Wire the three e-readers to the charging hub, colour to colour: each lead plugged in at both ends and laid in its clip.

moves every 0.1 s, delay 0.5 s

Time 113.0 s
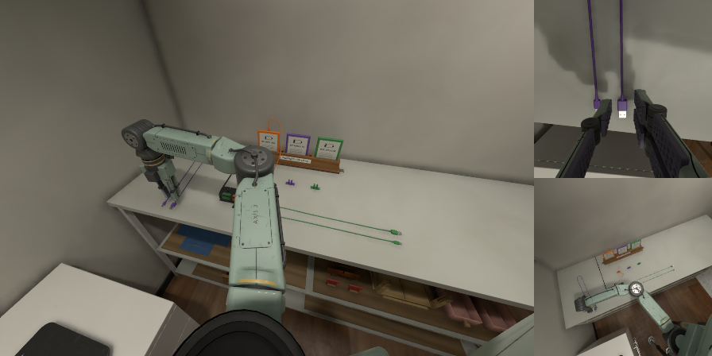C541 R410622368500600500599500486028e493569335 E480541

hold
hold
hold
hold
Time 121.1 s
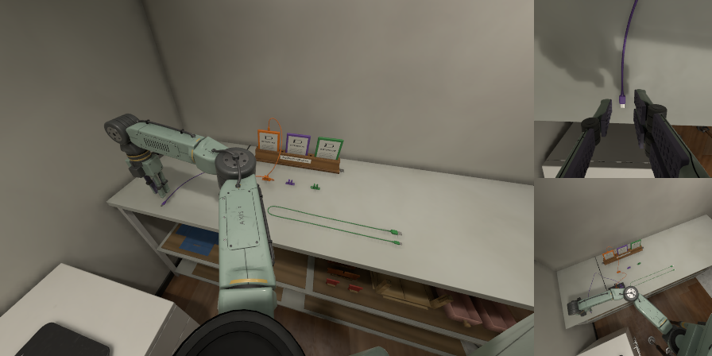C541 R399619369500600500597500477028e482569334 E480541

R499523500
R499527500
R499522500e500507501
R500515500e500504501
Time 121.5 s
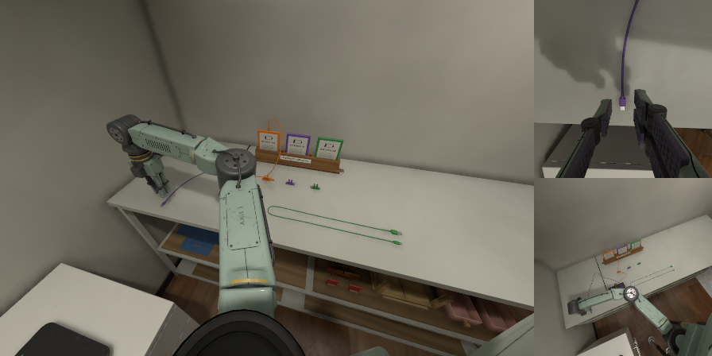C541 R400619370499600500597501477028e482569334 E480541

R500509500500500500472
R500504500
R500502500
hold
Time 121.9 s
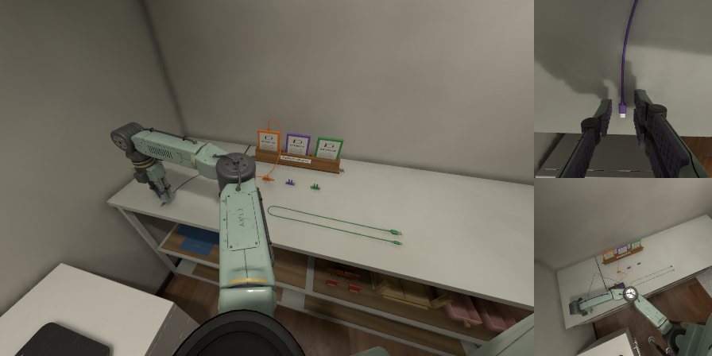C541 R399626370500600500597499477028e482573334 E480541

hold
hold
hold
hold
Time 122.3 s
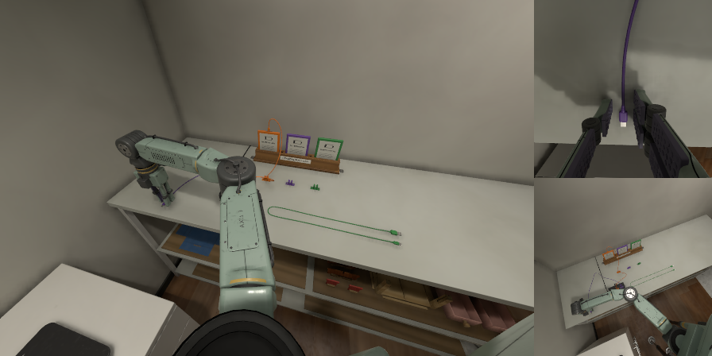C541 R399631370500600500597500477024e482575334 E480541

R511489496502499499500
R523476491504499499500
R536462485506499499500
R544456480507498498500e548471497
